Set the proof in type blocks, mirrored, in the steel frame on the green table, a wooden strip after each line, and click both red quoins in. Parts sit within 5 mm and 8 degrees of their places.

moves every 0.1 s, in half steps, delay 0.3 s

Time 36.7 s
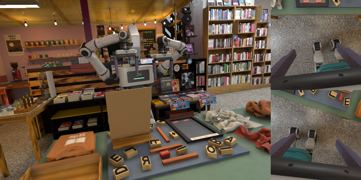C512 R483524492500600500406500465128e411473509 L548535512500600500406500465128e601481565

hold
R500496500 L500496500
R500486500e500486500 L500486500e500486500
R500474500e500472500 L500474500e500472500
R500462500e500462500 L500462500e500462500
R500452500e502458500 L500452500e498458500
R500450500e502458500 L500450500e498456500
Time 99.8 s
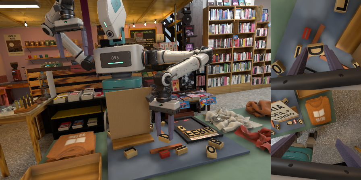C512 R419487435500600500402500518128e367436487 L528588396499600499428500570050e586501435

L577500571500540500500
L575502573500536500500
L571502571502532500500
L561506564502522498500
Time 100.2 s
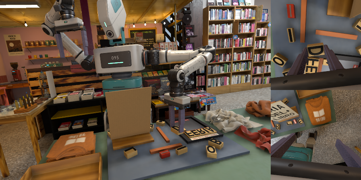C512 R419487435500600500402500518128e367436487 L545587411499600500457500590050e600499455

L546512553500514498500
L529512536500508498500
L518508521
L509504507
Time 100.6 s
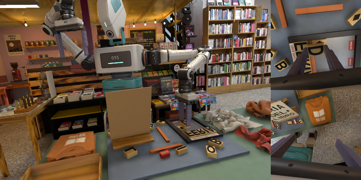C512 R419487436500600500402500518128e367436487 L560588427499600500476500597050e607496478

hold
hold
hold
L498524500
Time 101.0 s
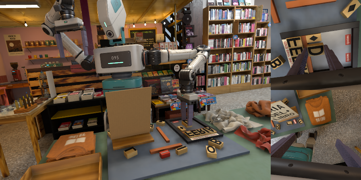C512 R419487435500600500402500518128e367436487 L563590431500600500478500598050e608495485

L498546500
L496538496
L495518492498500500510
L498506494498500500506
hold
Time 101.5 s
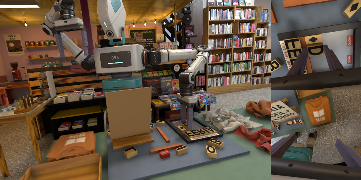C512 R419487435500600500402500518128e367436487 L563595431500600500478500598050e608496482

hold
L500502498
hold
hold
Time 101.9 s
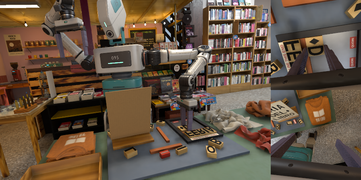C512 R419487436500600500402500518128e367436487 L562597430500600500478500598058e607496480

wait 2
Re500500502 Le500510504
hold
Le500512504
Le499512508
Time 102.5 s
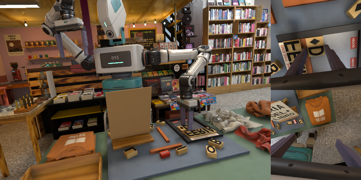C512 R419487435500600500402500518128e367436487 L562598430500600500478500598056e607496479

hold
hold
hold
hold
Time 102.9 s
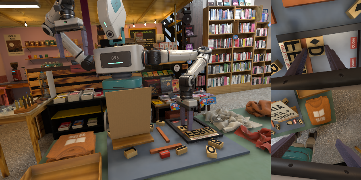C512 R419487435500600500402500518128e368436487 L562598430500600499478500598056e607498481

Re500498500 L500474500e501508516
L494450500502498500500e502508522
L468446504506488500500e499502488
L443454510510478497503
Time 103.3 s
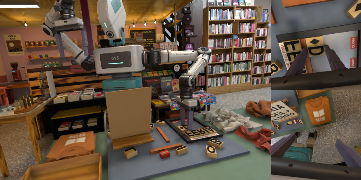C512 R419487435500600500402500518128e368437487 L562597430500600500478500598056e608499481

L421460518512470495500
L412464526514466493500
L406472529513468491500
L404480531512470493500
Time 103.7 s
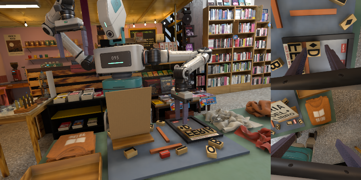C512 R419487435500600500402500518128e368436487 L553585431501600504467496594056e607499479

L402486529508476495500e440478386
L400490527504482498500e428474389
L397492521500488500500e414486396
L397496515496492502500e405494406
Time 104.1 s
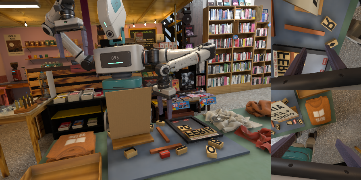C512 R419487435500600500402500518128e368436487 L532580437505599514446491583059e600495454

L396502509494496504500e398496417
L394504503494500504500
L394508497492502507500
L393510491490504507500
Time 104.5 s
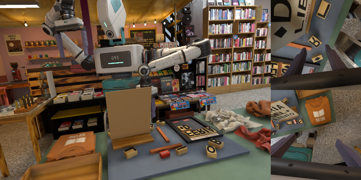C512 R419487435500600500402500518128e368436487 L510578442505599513439493579059e581491430

L397514485490504507500
L398518479492504505500e402512473
Re498502498 L400524475492506505500e403514483
L404528473492508505500e409518488
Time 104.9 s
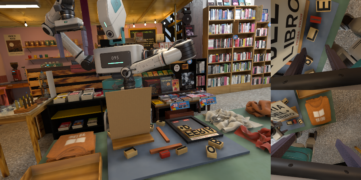C512 R419487435500600500402500518128e368436487 L486580440503600506441497581059e556492415

L420526474494508504500
L436520476496506504500
L457518485498504502500
L475512490
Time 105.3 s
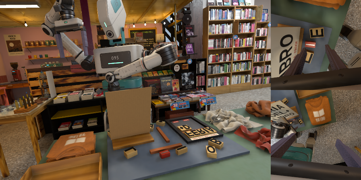C512 R419487435500600500402500518128e367436487 L465586435501600501445500583059e534496411

L490504495498502502500
L498502498
L500500498500500500500
hold
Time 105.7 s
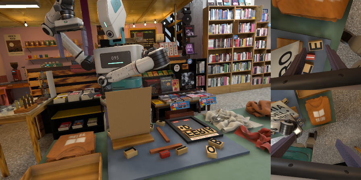C512 R419487435500600500402500518128e367436487 L456589432500600500447500585059e525499411

L500500500
L502504500
L502526500
L500546500500502500500
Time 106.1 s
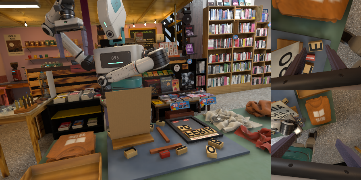C512 R419487435500600500402500518128e367436487 L456589432500600500447500585059e525499411

L500544500
L500530500500500500487
L500516500500500500500
L500504500500502500500
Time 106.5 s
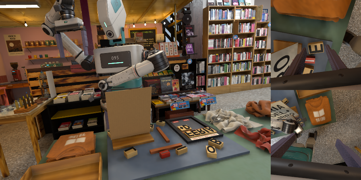C512 R419487435500600500402500518128e367436487 L456596432500600500448500586059e524502411

L500500500
hold
hold
L500500500500500500495
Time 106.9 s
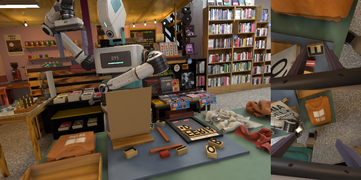C512 R419487435500600500402500518128e367436487 L456599432500600500449500586050e524505411

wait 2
L500468500e500476498
L504438502500496500500e512458495
L531436508502478500500e536460495
L561448512504456500500
L581454512506442498500
L595460513510434495500
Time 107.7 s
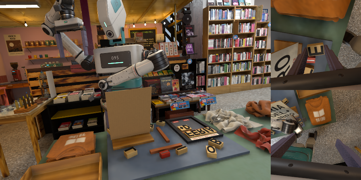C512 R419487435500600500402500518128e367436487 L457592432500600500448500585050e525500411

L599464511510432495500
L601470511510432495500
L603476509510432493500e617484542
L605480507508432493500e616484556
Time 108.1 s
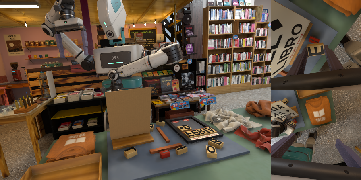C512 R419487435500600500402500518128e367436487 L473581435500600504418498557050e543495412

L605484505507432491500e611492566
L606488503507430491500e610500582
L608494502505430490500e607502595
L606496501505432490500
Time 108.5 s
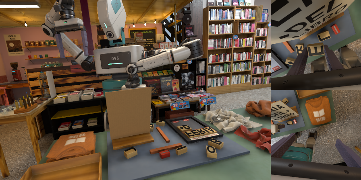C512 R419487435500600500402500518128e368437487 L496575437499599510400498507050e570492422

L606500499503434490500
L608506496501432490500
L608512492499432490500
L606516493499432490500
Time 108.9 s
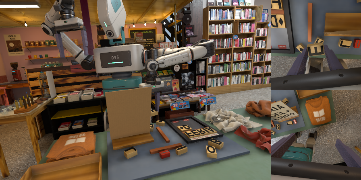C512 R419487435500600500402500518128e367436487 L520573437498599514411505455050e593492443

L602520491497432488500e523520605
L599524489495432488500e515520595
L593532487491434491500e506518586
L585538486487436491500
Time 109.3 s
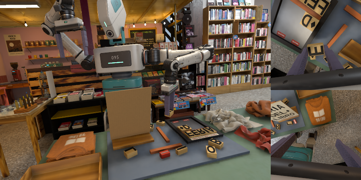C512 R419487435500600500402500518128e367436487 L543575437497599513446509416050e606497471

L567540487487444493500
L547538489490456495500
L528532492492470497500
L514522495496484498500
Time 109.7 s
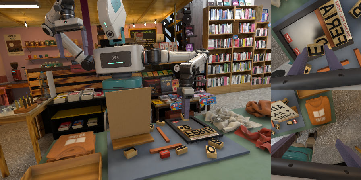C512 R419487436500600500402500518128e367436487 L564582434498600506496506400050e608500490

L506512500498492500500
hold
hold
hold
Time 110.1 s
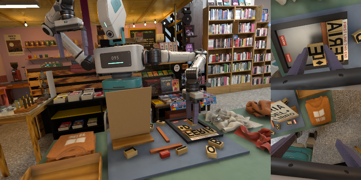C512 R419487435500600500402500518128e367436487 L571589433500600500521500402050e607500495

L500522498
L498544496500502500500
L498538494
L495520492500500500510
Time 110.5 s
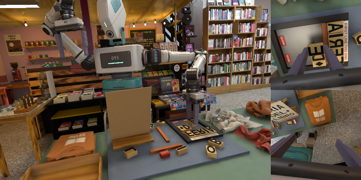C512 R419487435500600500402500518128e367436487 L572590433500600500522500402050e607500495

L496506494500500500506
hold
hold
hold
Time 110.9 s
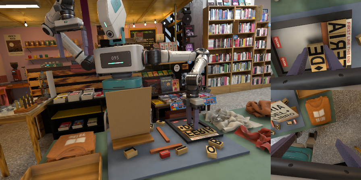C512 R419487435500600500402500518128e367436487 L571597432500600500521500402050e608499490

L500500500
hold
hold
hold
hold
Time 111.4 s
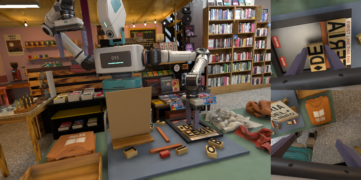C512 R419487435500600500402500518128e367436487 L571597431500600500521500402056e608499489

L500474500e499506516
L494452496e499508518
L464464476504502502500
L433488455510506505503
L414496444517508509500
L408496442519510511500
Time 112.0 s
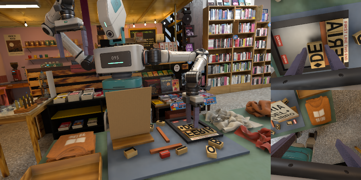C512 R419487435500600500402500518128e367436487 L570592431500600500521500402056e608500492

L406492442517514513500
L404492445513522513500e448482383
L404494445507532514500e438482394
L404496445503540516500
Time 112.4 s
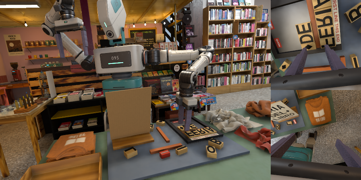C512 R419487435500600500402500518128e367436487 L553590420494599511515512402059e604497464

L404496445499548516500
L402496447497556516500
L402496451493562517500
L402498453491564519500
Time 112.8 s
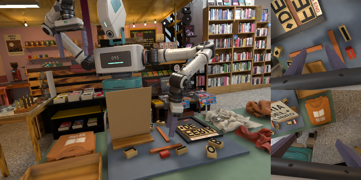C512 R419487435500600500402500518128e367436487 L532589407488597521490520402059e591494440

L401500455489566519500e418508446
L399500459489564517500
L408500468491552513500
L422502477495536510500
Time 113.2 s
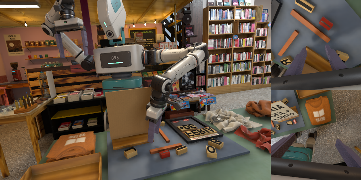C512 R419487435500600500402500518128e367436487 L510588395486596524445513417059e574496424

L445502486496520506500
L468502494
L488502499498502502500
L498500498
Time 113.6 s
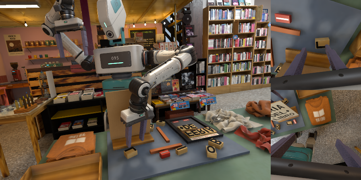C512 R419487435500600500402500518128e368437487 L489588388486596524417502445059e556499415

hold
L500500500
L500504500
L500524500
